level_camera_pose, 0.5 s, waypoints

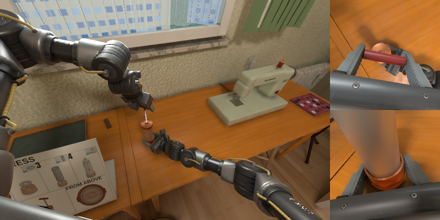R -95 682 439, -72 37 59, 63 0 77, 64. L -93 429 440, 16 90 41, 93 0 -37, 70. Base. Camera 1460, 0 71 70, 100 0 0
R476671360428537559563500577064 L477607360516590541593500463070 B500500500

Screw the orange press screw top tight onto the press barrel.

R476671360427538558562500578050 L477608360514592536593500463090
